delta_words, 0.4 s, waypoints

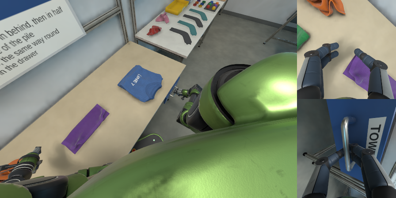R 277 886 532, -74 50 46, -43 -86 27, 0, tips 0 -3 142, 12 0 145, -12 0 144. L -609 628 -46, -56 82 10, 0 -12 99, 38, tips 0 28 145, 12 -27 146, -12 -27 146. Base. Head -26 63. Camera 1580, 0 89 45, 100 0 0

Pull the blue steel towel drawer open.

R right 132 up 3 near 84 tipaway 0t500526483i500478486m500479487 L near 1t500500500i500500500m500500500 B500500500 E500500
